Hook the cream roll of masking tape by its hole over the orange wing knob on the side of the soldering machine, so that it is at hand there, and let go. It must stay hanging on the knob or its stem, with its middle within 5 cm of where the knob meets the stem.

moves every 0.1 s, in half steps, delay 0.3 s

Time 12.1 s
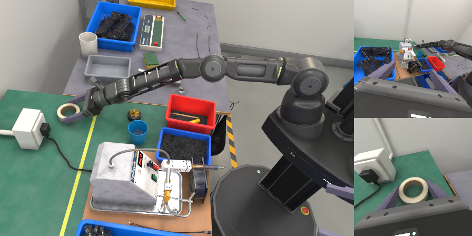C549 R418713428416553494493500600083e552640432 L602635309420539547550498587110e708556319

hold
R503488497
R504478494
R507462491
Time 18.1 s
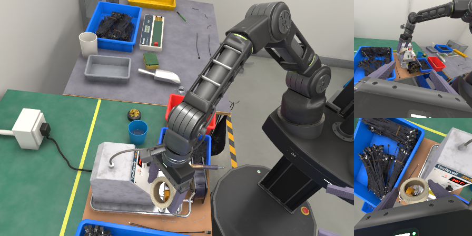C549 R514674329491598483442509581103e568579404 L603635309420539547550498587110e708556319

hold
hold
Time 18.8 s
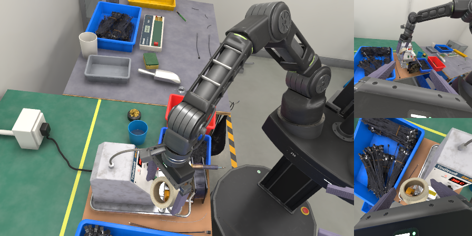C549 R514674329491598483441509581109e568579404 L603635309420539547550498587110e708556319

R503488503
R503474503
R506456504497500503500
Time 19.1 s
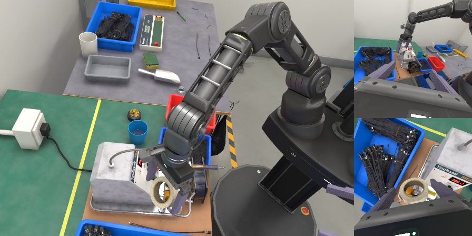C549 R514675329491598483442509581109e568579404 L603635309420539547550498587110e708556319

R508438504496500506500
R511428500491500512500
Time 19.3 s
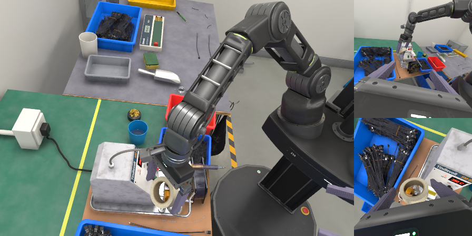C549 R514673330491598483442509581109e569578405 L602635309420539547550498587110e708556319

R511422494485500518500
R509424490482500521500
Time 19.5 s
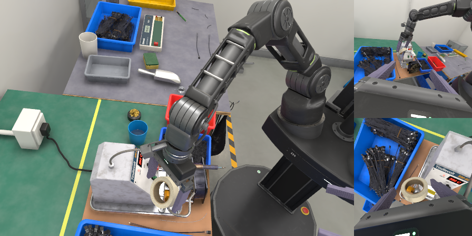C549 R514668330490598482441509581109e571574407 L602635309420539547550498587110e708556319

R509432488483500523500
R509450490485500518500
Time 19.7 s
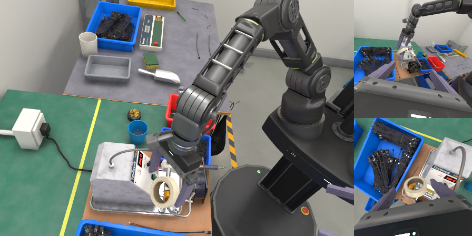C549 R515659329484596478441509580109e576569411 L603635309420539547550498587110e708556319

R506466494490500512500
R502484499
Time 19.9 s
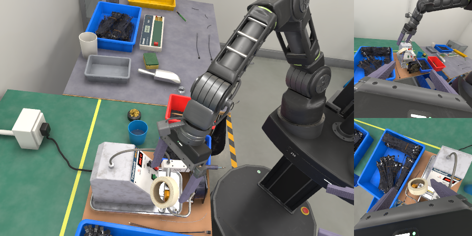C549 R516651328476593471440509580109e581565415 L603635309420539547550498587110e708556319

hold
R501498502
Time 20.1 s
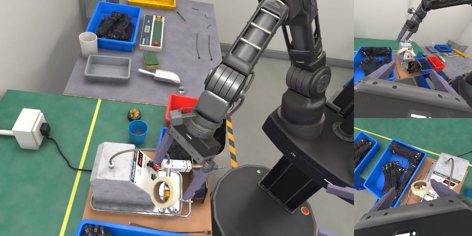C549 R517646327470589467440509579109e584562417 L603635309420539547550498587110e708556319

hold
hold
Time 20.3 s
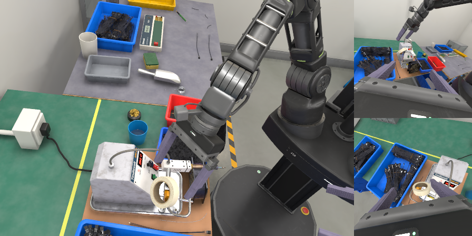C549 R517645327469589466439509579109e585562418 L603635309420539547550498587110e708556319

hold
hold
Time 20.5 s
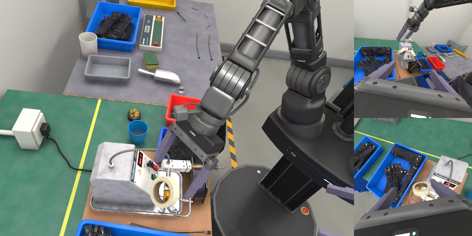C549 R517645327469589466439509579109e585562418 L602635309420539547550498587110e708556319

hold
hold
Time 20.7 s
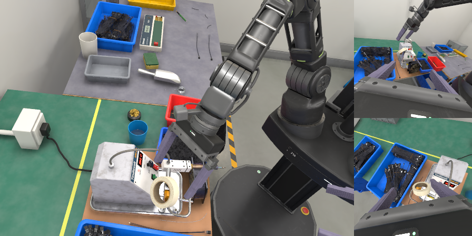C549 R517645327469589466439509579109e585562418 L603635309420539547550498587110e708556319

hold
hold
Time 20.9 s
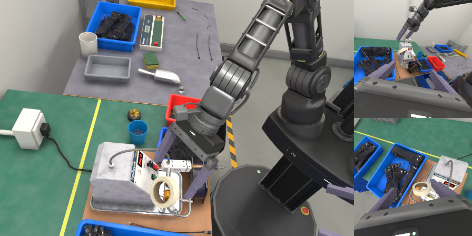C549 R517645327469589466439509579109e585562418 L603635309420539547550498587110e708556319

hold
hold
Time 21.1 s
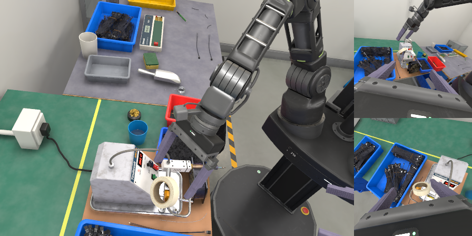C549 R517645327469589466439509579109e585562418 L603635309420539547550498587110e708556319

done
